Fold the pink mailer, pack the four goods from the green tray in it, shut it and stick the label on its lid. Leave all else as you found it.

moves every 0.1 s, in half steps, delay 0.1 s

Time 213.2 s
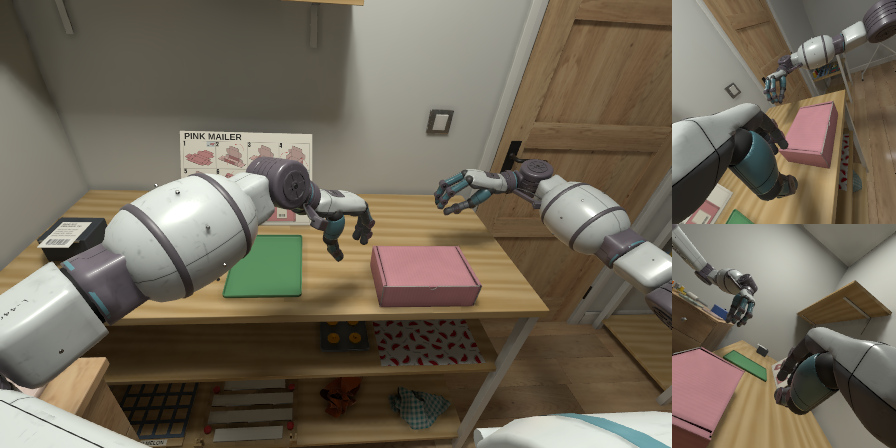C534 R588620458433574498426433498013t522542652i530575654m506576655e674607358 L509611397517598513431521431049t521477653i530407655m505406654e419572277

Rt500498501i500501501m500499500 L391488482496468501500
Rt500502500i500498500m500498500 L389490480494468500500
Rt499495502i500502501m500501501 L389488480494468500500
Ri500501500 L391488482494468500500
L389490483497468500500
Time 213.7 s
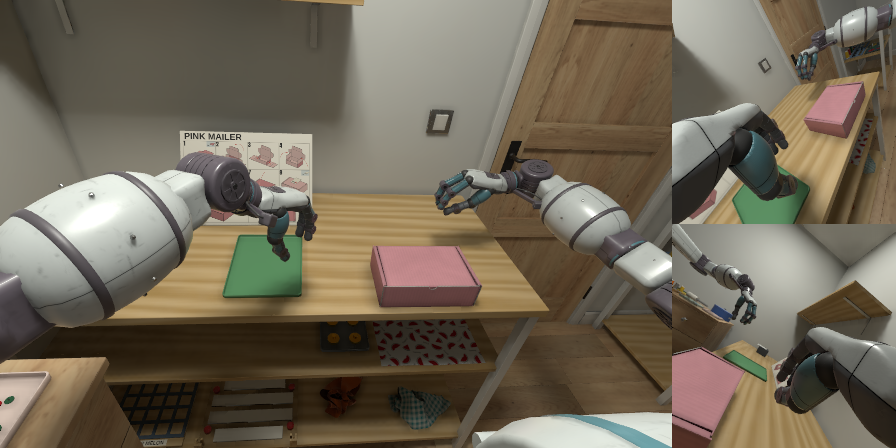C534 R588620458433574498426433498011t522543653i530574654m506575654e674607358 L479608391513598513454517413050t521477653i530407655m505406654e414561257

Rt500499500 L388490485497470500500
L388492485497472500500t500501500
L389494486500476500500t500502500i500499500m500499500
L389496489503478500500
L387500490504482499500i500499500e499482463
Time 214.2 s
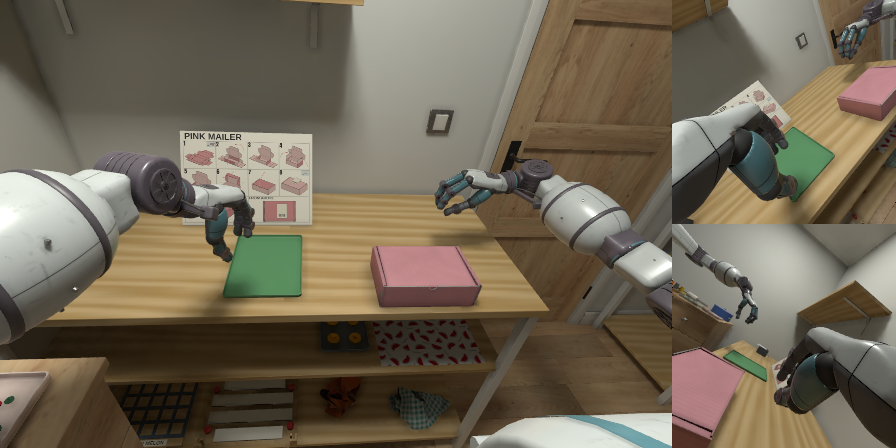C534 R588620458433574498426433498014t521541653i530575654m506575655e674607358 L449605387511598514477517404051t521478653i530406655m505406654e414552242

L387502493506486498500
L387502496507488499500
L385506497507490499500
L387506499508492501500
L387506499510492499500
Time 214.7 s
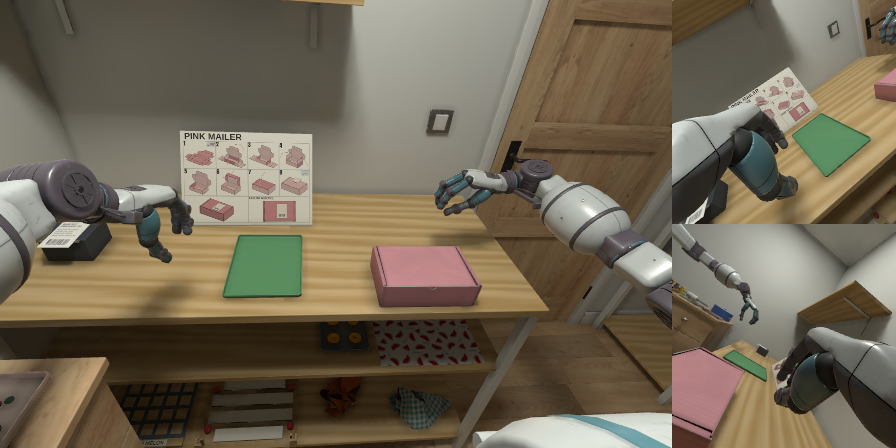C534 R588620458433574498426433498014t521541653i530575654m506575655e674607358 L419606385511597521489523403052t521478653i530406655m505405654e415550237

L388506500510492499500
L387506499510492499500
L387506499508490501500
L387506499508490501500
L388506500509492498500
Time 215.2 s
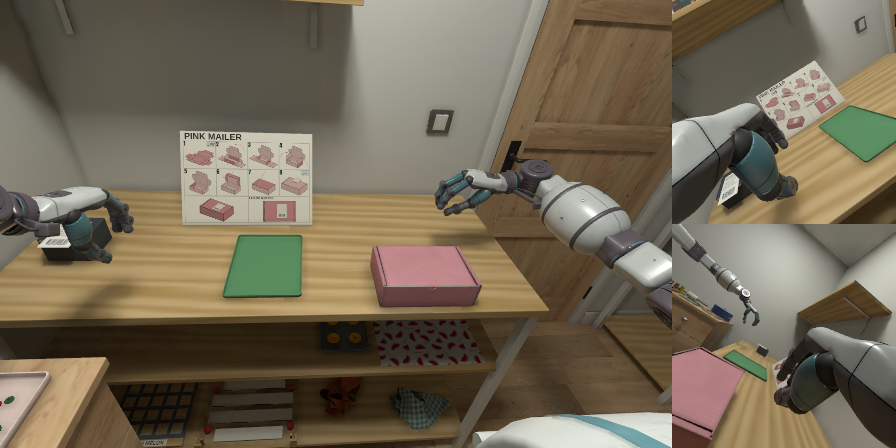C534 R588620458433574498426433498014t521541653i530575654m506575655e674607358 L388607385509595530497531405052t521478653i530406655m505405654e414552239

L388506500509492498500
L388506500510492499500
L388506500508492501500
L387506499508492501500
L394506501508492501500
